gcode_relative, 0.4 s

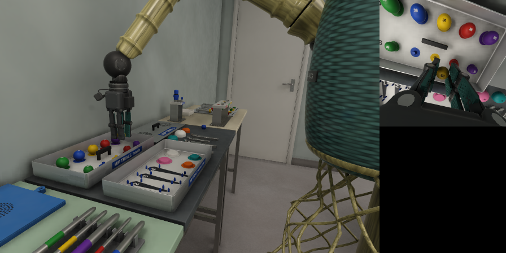R 766 -68 97, -1 0 -100, -15 -99 0, 25. Base. Camera 403 613 320, 17 -95 -25, -98 -18 4

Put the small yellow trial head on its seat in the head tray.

G91 G1 X7.6 Y23.3 Z-16.2 A0.0 B0.0 C0.0 S22.7
